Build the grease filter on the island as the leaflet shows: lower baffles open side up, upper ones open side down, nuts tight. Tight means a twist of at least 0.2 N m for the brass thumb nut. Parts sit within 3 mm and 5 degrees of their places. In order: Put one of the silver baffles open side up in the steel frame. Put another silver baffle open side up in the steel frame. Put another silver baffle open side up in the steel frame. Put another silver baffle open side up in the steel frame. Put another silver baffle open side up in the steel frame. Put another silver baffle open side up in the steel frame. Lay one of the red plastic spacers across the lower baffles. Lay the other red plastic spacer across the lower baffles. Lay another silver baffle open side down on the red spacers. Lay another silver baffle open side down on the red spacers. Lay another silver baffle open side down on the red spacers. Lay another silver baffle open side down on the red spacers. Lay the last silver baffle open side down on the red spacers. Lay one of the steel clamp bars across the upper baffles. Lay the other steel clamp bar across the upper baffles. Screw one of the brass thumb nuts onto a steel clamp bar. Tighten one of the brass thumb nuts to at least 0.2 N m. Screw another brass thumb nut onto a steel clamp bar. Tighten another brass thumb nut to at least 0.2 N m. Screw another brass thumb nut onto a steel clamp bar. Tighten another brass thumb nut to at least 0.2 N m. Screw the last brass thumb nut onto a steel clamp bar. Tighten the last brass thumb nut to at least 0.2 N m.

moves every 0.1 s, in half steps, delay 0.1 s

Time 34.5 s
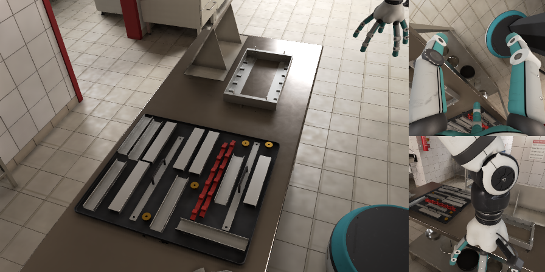C544 R654668545500600500463500407158t500410647i585472647m553573647r447573647l415472647e684532481

hold
R501504498
R501514498e500514500
R502528501e501532498
R502540501e501544498
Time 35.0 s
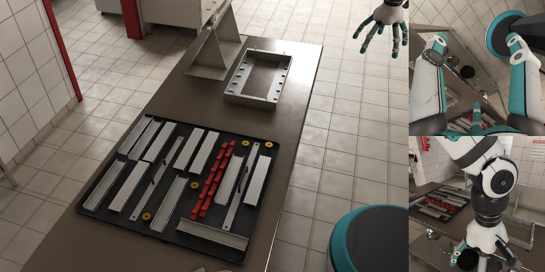C544 R654671545500600500463500407158t500410647i585472647m553573647r447573647l415472647e684536481

R501550498e498546504
R501552498e496546507
R500546500e498544504
R502542501e500542500
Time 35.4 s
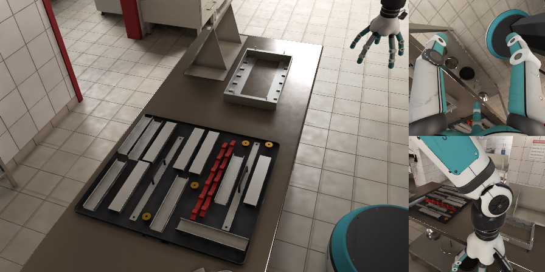C544 R654682545500600500463500407158t500410647i585472647m553573647r447573647l415472647e684546482

R503540499e501542498
R501540498e501542498
R501540498e501542498
R501542498e500542500
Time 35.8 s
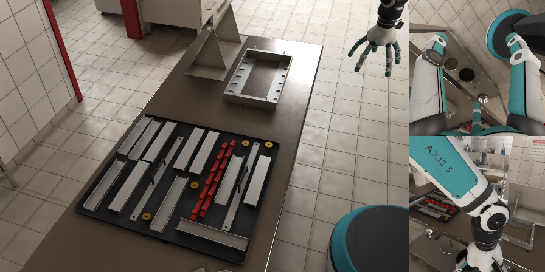C544 R654690545500600500463500407158t500410647i585472647m553573647r447573647l415472647e684553482

R503540499e500542500
R502532501e503540495
R500518500e505530491
hold
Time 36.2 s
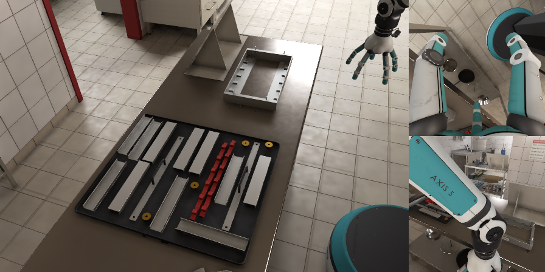C544 R654698545500600500463500407158t500410647i585472647m553573647r447573647l415472647e684563481

hold
hold
hold
R503500499
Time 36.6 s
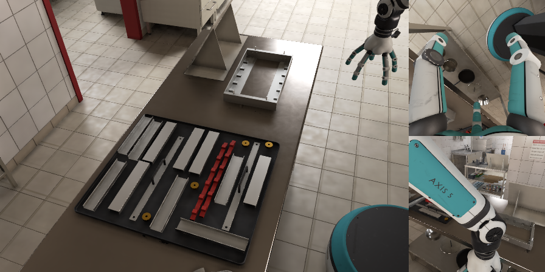C544 R653698545500600500463500407158t500410647i585472647m553573647r447573647l415472647e684563481

B501501500
B503506500
B507513500
B511521500
B514529500
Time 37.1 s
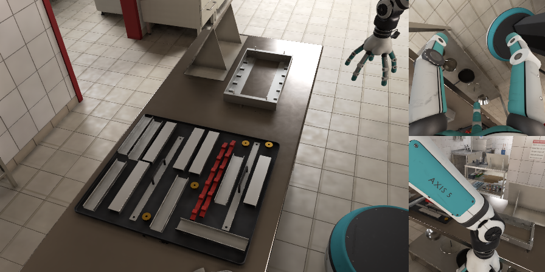C544 R652698544500600500463500407158t500410647i585472647m553573647r447573647l415472647e682563479

B517535500
B521541500
B524547501
B526552501
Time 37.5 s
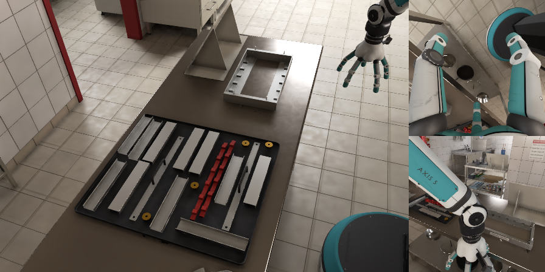C544 R637698531500600500463500407158t500410647i585472647m553573647r447573647l415472647e665563464

B528555500
B530558500
B532561501
B532563501
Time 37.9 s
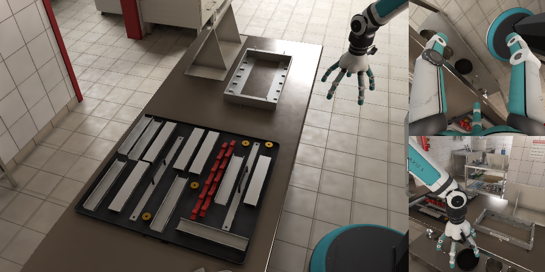C544 R617698512500600500463500407158t500410647i585472647m553573647r447573647l415472647e644563446

B532564500
B532564500
B532563500
B531560501
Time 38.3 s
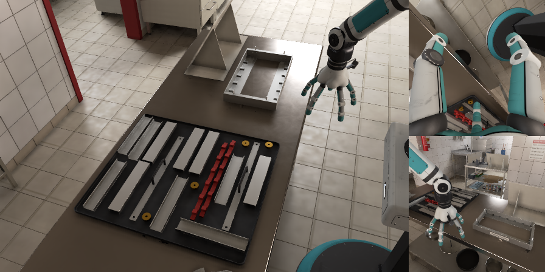C544 R596698494500600500463500407158t500410647i585472647m553573647r447573647l415472647e627563430

B529557501
B527554500
B525549500
B523544500
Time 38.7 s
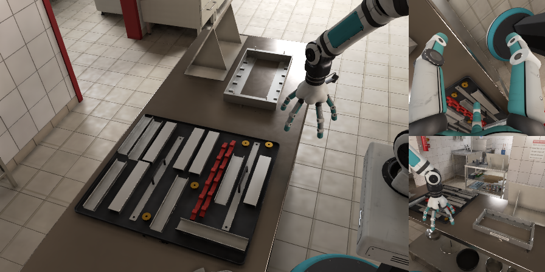C544 R573698473500600500463500407158t500410647i585472647m553573647r447573647l415472647e602563408

B520538500
B516532500
B512525501
B509517500
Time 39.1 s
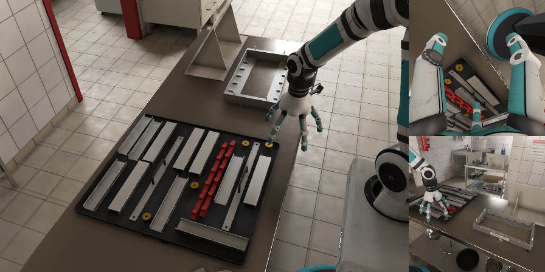C544 R559698462500600500463500407158t500410647i585472647m553573647r447573647l415472647e590563397

B505510500
hold
hold
hold
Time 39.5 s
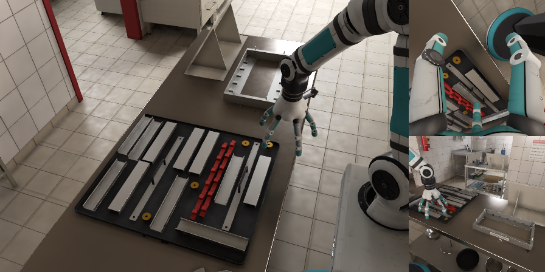C544 R556698459500600500463500407158t500410647i585472647m553573647r447573647l415472647e587563395

hold
hold
R492498498500502500500t500501500i499500500m499499500r501499500l501500500
R479498496500504500500t500504500i496501500m497496500r503496500l504501500
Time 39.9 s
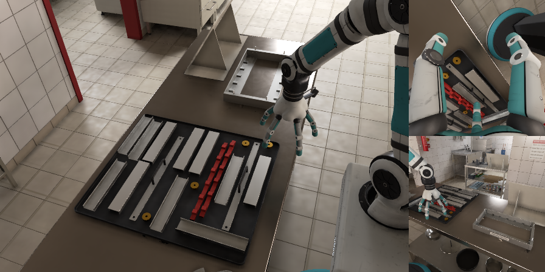C544 R556698459500600500463500407158t500410647i585472647m553573647r447573647l415472647e587563395

R461500493499508502500t500505500i496502500l504502500
R442500490499510502500t500506500i495502500m497496500r503496500l505502500
R422498486499514502500i496501500m498497500r502497500l504501500
R405498484498518504500t500504500i495501500m497496500r503496500l505501500
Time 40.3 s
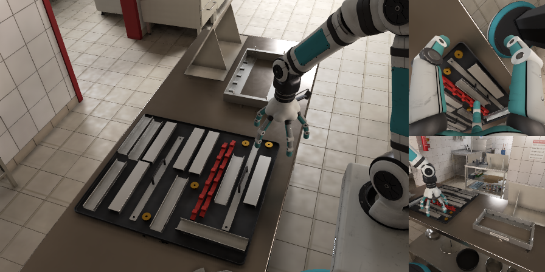C544 R548698458500600500459500409153t500416647i581474647m550568647r450568647l419474647e585564396

R397500482498520504500t500506500i496501500l504501500
R394500483498520504500t500508500i495502500m497496500r503496500l505502500
R394498483499520506500t500508500
R395498481499518506500t500507500i496502500m497496500r503496500l504502500
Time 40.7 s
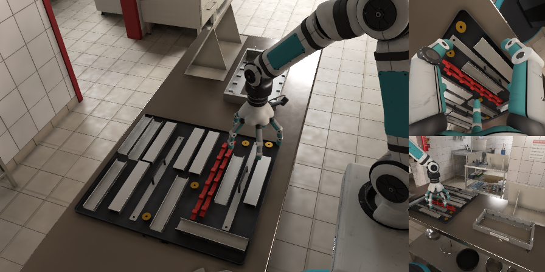C544 R524699454498600499445498417139t500424647i574476647m546563647r454563647l426476647e574567399

R397498482499518506500t500505500i497501500l503501500
R397498482500520504500t500505500i495501500m497496500r503496500l505501500
R397498482500520504500t500505500i493502500m496494500r504494500l507502500
R395498481497520505500t500505500i491503500m497496500r503496500l509503500
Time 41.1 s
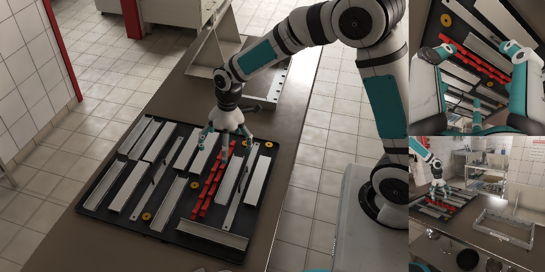C544 R500698450495600499433496426128t500431647i570477647m543559647r457559647l430477647e563572400

R394498483499520506500t500505500i491503500m496495500r504495500l508503500
R396498484500520504500t500505500i496501500m497496500r503496500l504501500
R397498482500518504500t500505500i496501500l504501500
R397498482499518506500t500505500i496501500m497496500r503496500l504501500
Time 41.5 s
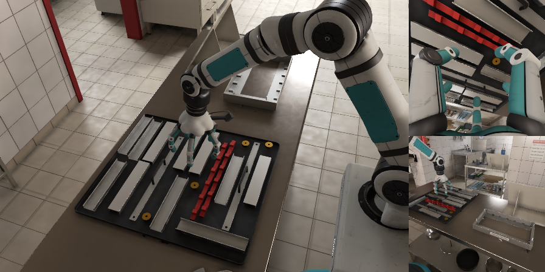C544 R480698446493600499424494435116t500437647i561480647m539554647r461554647l438480647e554577401

R397498482499520506500t500505500
R397500482500520504500t500505500i496502500m497496500r503496500l504502500
R395504481500520504500t500505500i496502500m497496500r503496500l504502500
R394508483502520505500i495502500m497495500r503495500l505502500
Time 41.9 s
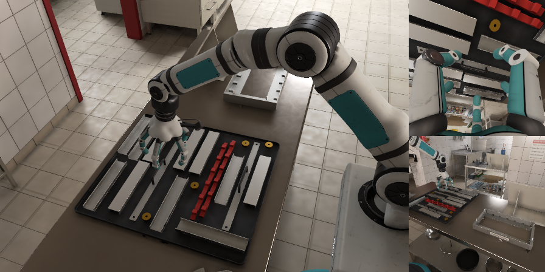C544 R457699442490600500416492447105t500443647i558481647m536550647r464550647l442481647e542586401

R396518484502518505500t500504500i495501500m496494500r504494500l505501500
R398530483502518505500t500505500i494502500l506502500
R400542484500520504500t500505500m497496500r503496500
R405548484500518504500t500505500i495502500m497495500r503495500l506502500
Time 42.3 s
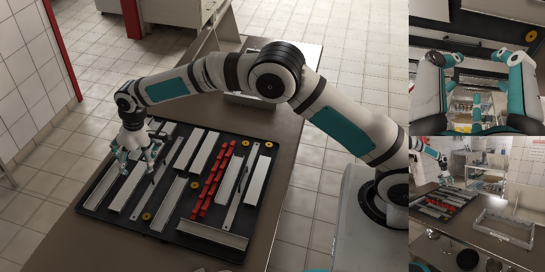C544 R431704438488599503408490461091t500449647i551483647m532544647r468544647l449483647e525608400

R419544487502514505500t500505500i495502500m497496500r503496500l505502500
R433534490502512505500t500505500i495502500m497495500r503495500l505502500
R454522494500510504500t500505500i495502500m497496500r503496500l505502500
R472514497501506503500t500505500i494502500m496495500r504495500l506502500
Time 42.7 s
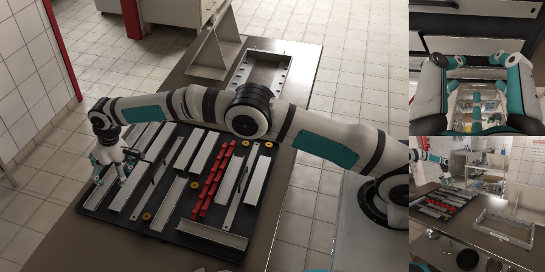C544 R414713435486599505405488472079t500455647i546485647m529539647r471539647l454485647e517632399

R488504498t500507500i492502500m495494500r505494500l508502500
Rt500509500i490503500m494492500r506492500l510503500
Rt500510500i489503500m493491500r507491500l511503500
Rt500511500i489504500m493490500r507490500l511504500
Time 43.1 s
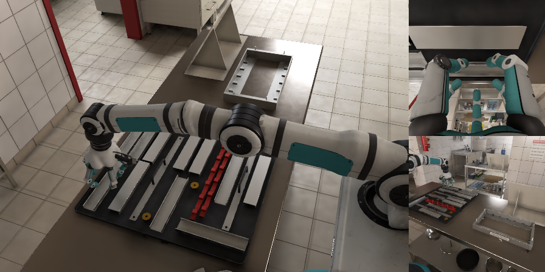C544 R411714434486599505404488473061t500464647i537488647m523532647r477532647l463488647e516637399

Rt500511500i489504500m493490500r507490500l511504500
Rt500511499i488504499m493490499r507490499l512504499
Rt500506499i488504499m493490499r507490499l512504499
Rt500506500i494502500m496495500r504495500l506502500
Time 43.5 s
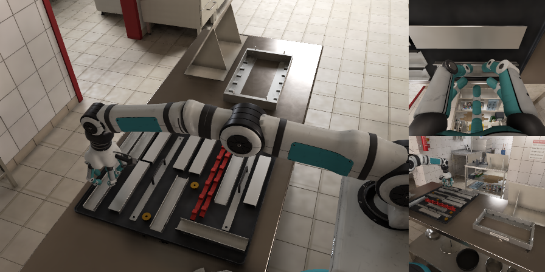C544 R411714434486599505404487473034t500477647i524493647m515521647r485521647l476493647e516637399

Ri495501500m497496500r503496500l505501500
Rt500502500i497501499m498498499r502498499l503501499
Rt500506497i490503495m494492495r506492495l510503495
Rt500501500i499500500m499498500r501498500l501500500
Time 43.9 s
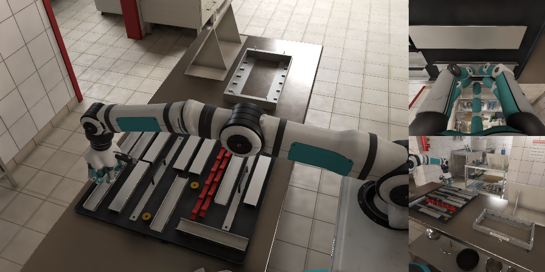C544 R411714434485599505404487473023t500481647i518494646m511516646r489516646l482494646e516637399

Rt500503499i497501499m498497499r502497499l503501499
Rt500504498i495502498m497496498r503496498l505502498
Rt500499500i502499501m501501501r499501501l498499501
Rt500497502i504499502l496499502
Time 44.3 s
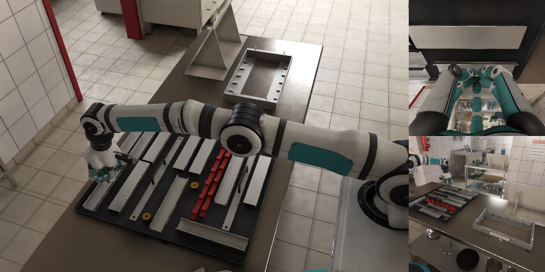C544 R411714434486599505404487473012t500486644i512496644m508511644r492511644l488496644e516637399

Rt500496502
hold
R506496501
R508494502
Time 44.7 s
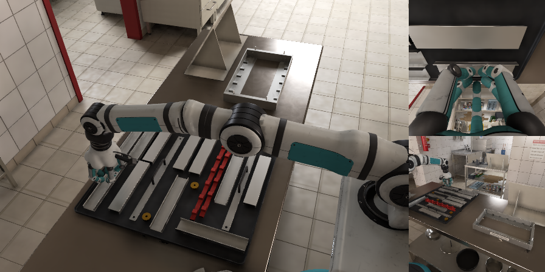C544 R411714434486599505404487473019t500482646i517495647m510514646r490514646l483495647e516637399

hold
hold
hold
R506518501498502499500
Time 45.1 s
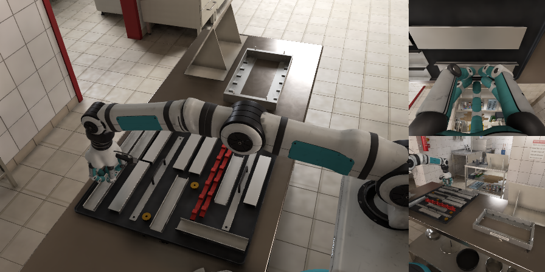C544 R411714435485599505404487473019t500482646i517495647m510514646r490514646l483495647e516635399

R506538501
R504540502
R502524501500500500500
R504518500
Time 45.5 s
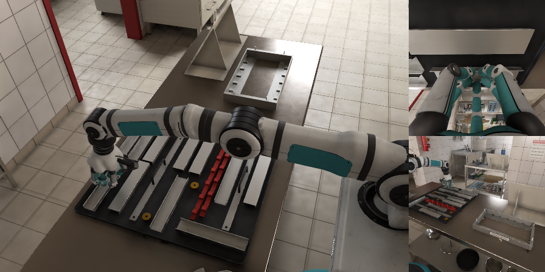C544 R411721435486599505404488474019t500482646i517495647m510514646r490514646l483495647e515643399

R504516500
R504510500
R506506501
R510502498498500499500
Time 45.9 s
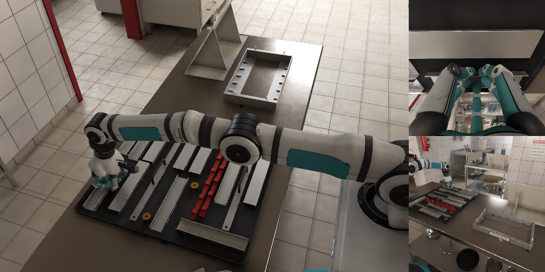C544 R411724435486599505404488474019t500482646i517495647m510514646r490514646l483495647e515645399

R513500498499500497500
R516498495498500495500
R519498494497500492500
R519498494497500494500
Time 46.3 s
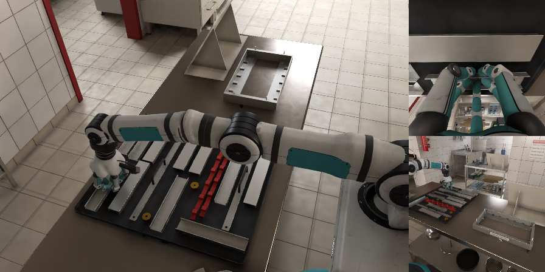C544 R413724434489599504404490474019t500482646i517495647m510514646r490514646l483495647e515644399

R516498495498500495500
R513498498l500499500
hold
hold
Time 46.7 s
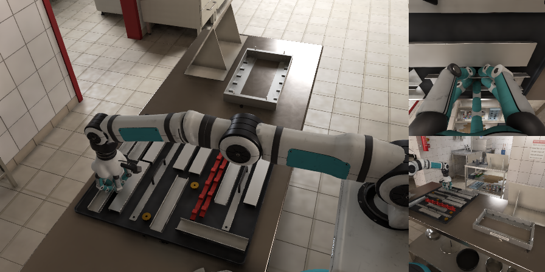C544 R415724433493600503404494474019t500482646i517495647m510514646r490514646l483495646e515645399

Rt500501500i498500500m499499500r501499500l502500500
Rt500505500i495501500m497497500r503497500l504501500
Rl505501500
Rt500505500i495502500m497496500r503496500l505501500
R505498498i499500500m497496500r503496500l505501500
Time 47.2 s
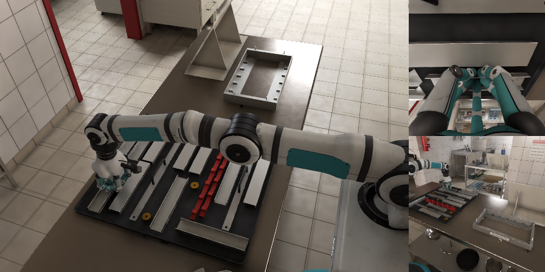C544 R415724433493600503404494474013t500486647i514495647m508512647r492512646l486496647e515645399

Rt500499500m497496500r503496500l506501500
Ri500500499m497495500r503496500
Rm496494500r504494500l508502500
Rm495493501r505493501l509503500
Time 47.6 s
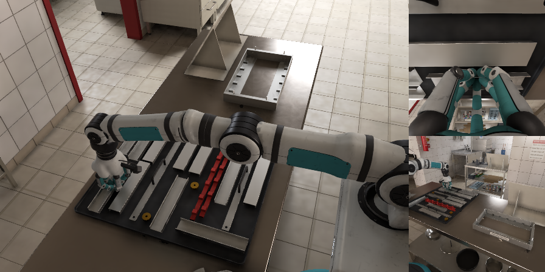C544 R415724433493600503404494474010t500485647i514495647m507510648r493509648l488496648e515644399

Rt500505498i494503497m495493497r505494497l508503497
Rt500509496i488505494m492490491r507490491l512505491
Rt500512493i483506490m489487485r511486485l517506485
Rm489486486
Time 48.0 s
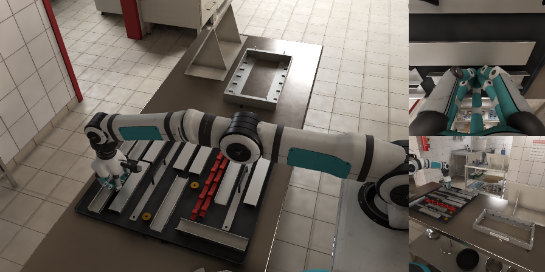C544 R415724433493600503404494474005t500487646i512495646m506507649r494507649l491497649e515644399

Rt500511494i485506491r511485488l518506488
Rt500510495i486506492r510486489
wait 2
R504492500
R504480500
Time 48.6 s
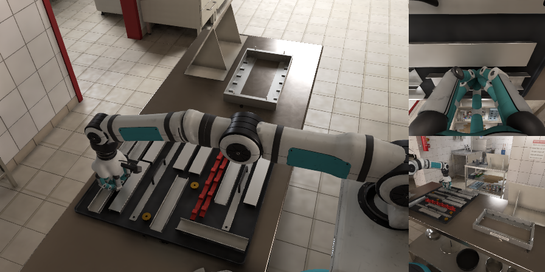C544 R415724433493600503404494474004t500488646i510495646m505507647r495507647l491497647e515644399

R504460500t500509496i488506493m491487491r509487491l515505490
R506444501t500507497i491505495m492489493r508489493l513504492
R510436503500498500500t500508496i490505494m492489492r508489492l514504491
R512438506500496500500t500509495i488505492m491487490r509487490l516504490
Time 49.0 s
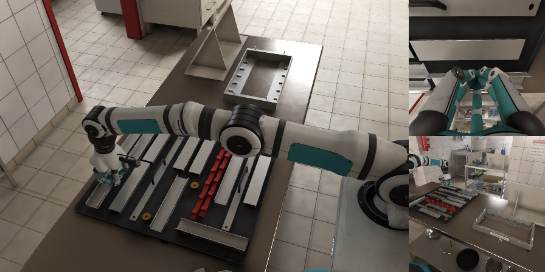C544 R416714433493600503404494474005t500488646i511496646m506508648r494508648l491498648e516635399

R526450511500490500500i486506492m490485489r510485489l517505489
R543468518500482500500t500510494i486506491m489485488r511485488l518505488
R559480526500474500500
R572492531501470498500
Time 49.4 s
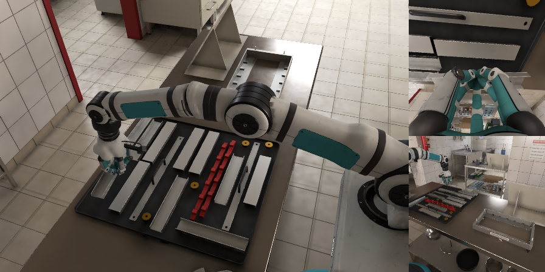C544 R423707437492600502408494462004t500489646i510496646m505508648r495508647l491498648e521618401

R579496534501466498500
R583498536500464500500
R583496539502464501500
R583496539503464499500
